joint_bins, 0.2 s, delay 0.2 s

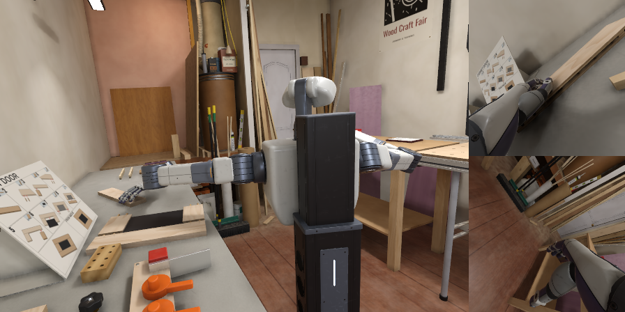R joints 64 61 -47 105 56 -80 8, 597 -361 51, 12 -32 -94, 94 35 0, 96, tips 15 -9 124, 21 103 125, 4 103 125, -13 104 122, -28 101 104. L joints 76 79 -84 79 37 -115 116, 382 724 -19, -23 32 -92, 52 -76 -39, 24, tips 59 -94 83, 32 -131 108, 5 -134 119, -20 -127 113, -44 -105 99. Torso joints 545. Base. Camera -756 278 386, 98 -4 -18, -6 -100 -8

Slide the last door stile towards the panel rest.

127 128 129 128 128 128 128 255 128 128 128 128 128 128 128 128 128 128 128 128 128 128 128 172 130 85 131 135 126 127 82 133 131 130 128 125 126 128 120 123 127 120 123 127 121 123 128 128 128 128
